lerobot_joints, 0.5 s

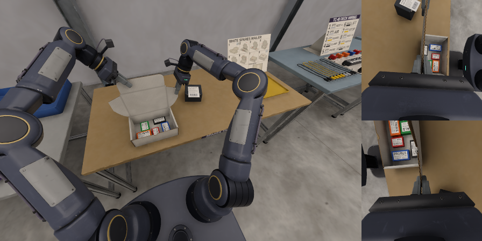R joints 14 43 38 58 -25 89 -72, 574 -170 183, -4 32 -95, 100 1 -4, 2. L joints 2 44 37 46 -11 91 -64, 576 58 282, -2 -57 -82, -100 -1 3, 6. Torso joints 395. Base. Head -18 52. Camera 45 -23 622, 58 -19 -79, -31 -95 0
{"right_j1.pos": 13.8, "right_j2.pos": 42.8, "right_j3.pos": 38.3, "right_j4.pos": 57.7, "right_j5.pos": -25.5, "right_j6.pos": 88.8, "right_j7.pos": -72.1, "right_grip.pos": 2, "left_j1.pos": 2.0, "left_j2.pos": 43.9, "left_j3.pos": 37.2, "left_j4.pos": 45.9, "left_j5.pos": -10.8, "left_j6.pos": 90.9, "left_j7.pos": -63.7, "left_grip.pos": 5, "t1.pos": 395.2, "forward.pos": 0.0, "left.pos": 0.0, "turn_left.pos": 0.0, "pan.pos": -18.0, "tilt.pos": 52.0}

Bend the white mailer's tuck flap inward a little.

{"right_j1.pos": 14.0, "right_j2.pos": 42.9, "right_j3.pos": 38.3, "right_j4.pos": 57.8, "right_j5.pos": -25.4, "right_j6.pos": 88.8, "right_j7.pos": -72.1, "right_grip.pos": 0, "left_j1.pos": 2.8, "left_j2.pos": 42.3, "left_j3.pos": 37.3, "left_j4.pos": 50.3, "left_j5.pos": -11.2, "left_j6.pos": 86.6, "left_j7.pos": -64.4, "left_grip.pos": 7, "t1.pos": 395.1, "forward.pos": 0.0, "left.pos": -0.2, "turn_left.pos": 0.0, "pan.pos": -18.0, "tilt.pos": 52.0}
